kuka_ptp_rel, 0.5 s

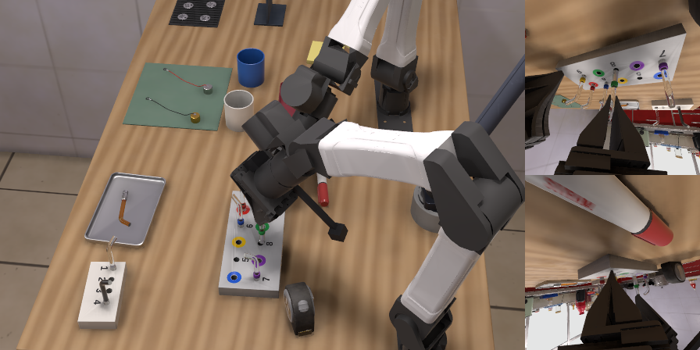R joints 52 -4 140 -4 90 0, 285 -12 835, 45 58 -68, -79 61 0, 0. L joints 39 -10 126 29 93 4, 316 103 887, 48 -31 -82, 56 83 1, 7. Camera 263 930 1832, 4 -70 -71, -100 -5 -1

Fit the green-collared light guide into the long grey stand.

L: PTP_REL {A1 0.02, A2 0.31, A3 1.82, A4 -2.90, A5 0.53, A6 0.79}
L: GRIP(2.4)
